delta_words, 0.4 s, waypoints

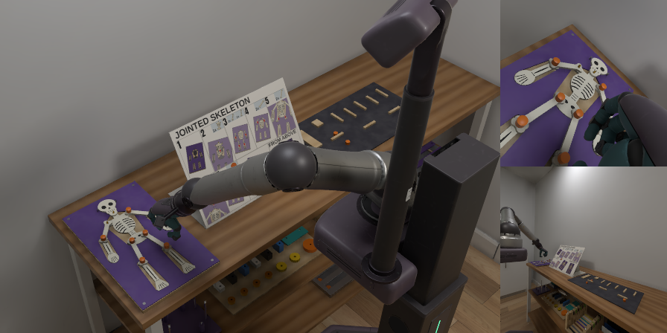R -221 1274 1165, -1 100 -1, -76 0 65, 13, tips 17 27 106, 17 67 108, 6 44 74, -10 40 66, -21 39 59. Base. Camera 1364, 0 66 75, 100 0 0

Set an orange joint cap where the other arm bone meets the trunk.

R right 150 up 1 away 88 cw 30 close 1t500500500i500500500m500500500r500500500l500500500 B500500500
